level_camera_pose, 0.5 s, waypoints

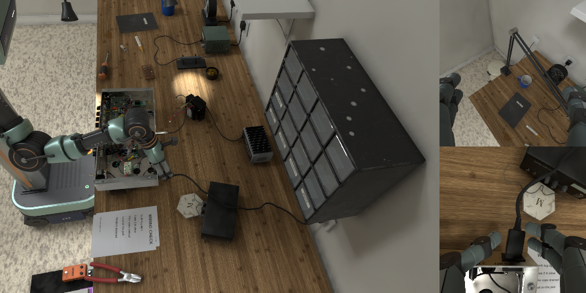R -86 922 527, 33 94 -9, 30 -19 -94, 31, tips 0 -23 144, 12 23 146, -12 27 147. L -435 433 1516, 39 69 62, 86 -3 -51, 126, tips 0 75 145, 12 -74 147, -12 -74 147. Camera 1056, 9 82 57, 99 -11 0
R478731382533594491530481406031t500500500i500500500m500500500 L391608629539569562586497449126t500500500i500500500m500500500

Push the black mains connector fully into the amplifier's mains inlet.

R478725380519598494578481441053t500487501i500511501m500508500
